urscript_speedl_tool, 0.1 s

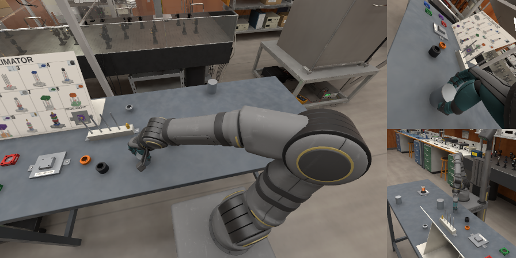R -183 496 282, 0 100 0, -85 0 52, 39, tips 13 11 104, 20 63 105, 6 62 106. Base. Camera 541, 0 78 63, 100 0 0

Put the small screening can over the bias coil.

speedl(in_tool([0.000, 0.000, 0.000, 0.00, 0.00, 0.00]), a=5)
rq_move(142)
set_thumb([0.000, 0.000, 0.000])
set_index([0.000, 0.000, 0.000])
set_middle([0.000, -0.022, 0.001])
set_base([0.000, 0.000, 0.00])
